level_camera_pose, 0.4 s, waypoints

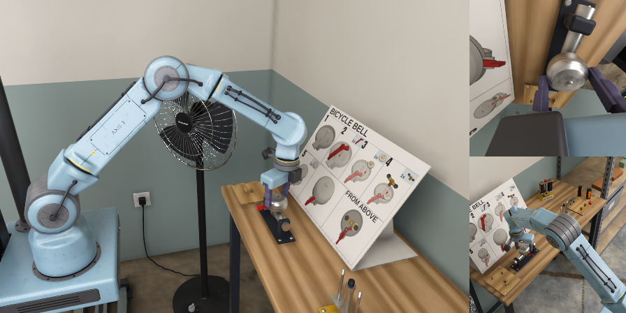R 140 556 860, -1 100 1, -75 0 -67, 56. Camera 642, 0 45 89, 100 -1 0
R535639465499600501425500433056

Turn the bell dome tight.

R537639460500600500400500508046
